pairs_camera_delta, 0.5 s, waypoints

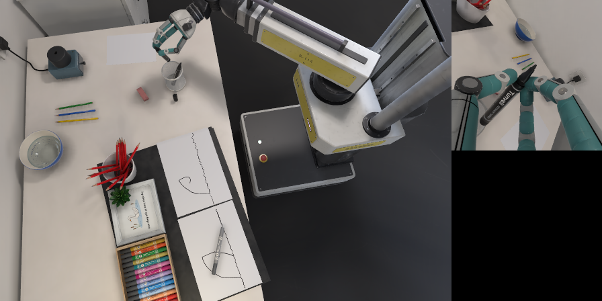R -229 -349 962, -78 62 12, -63 -78 -4, 9, tips 0 -22 147, 2 4 146, -10 6 145. Camera 1804, 1 -29 -96

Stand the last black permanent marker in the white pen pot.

position x=-1 y=+17 z=+57 rotation rx=-0.3 ry=-0.6 rz=-0.5 grip=-9 thumb thumb_x=+0 thumb_y=+8 thumb_z=-3 index index_x=-7 index_y=-7 index_z=-5 middle middle_x=+6 middle_y=-3 middle_z=-3
